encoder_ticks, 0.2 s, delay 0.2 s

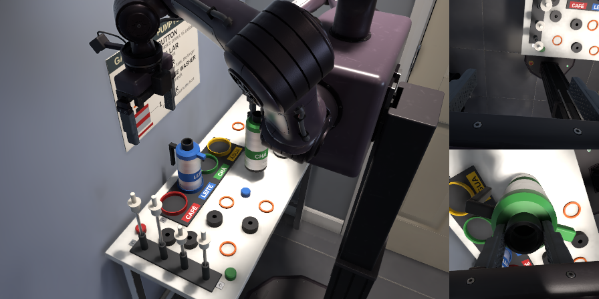R joints 92 65 -116 127 -70 -13 -100, 335 -249 278, -1 0 -100, -93 36 1, 41. L joints 10 141 21 124 -77 58 137, 333 292 635, 0 0 -100, 0 -100 0, 110. Torso joints 944. Base. Camera -79 767 1111, 35 -65 -67, -88 -47 0
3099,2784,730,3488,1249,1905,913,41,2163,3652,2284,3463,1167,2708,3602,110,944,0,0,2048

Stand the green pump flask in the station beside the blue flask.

3127,2630,749,3311,1258,1993,715,31,2169,3650,2283,3466,1164,2710,3601,110,943,0,0,2048
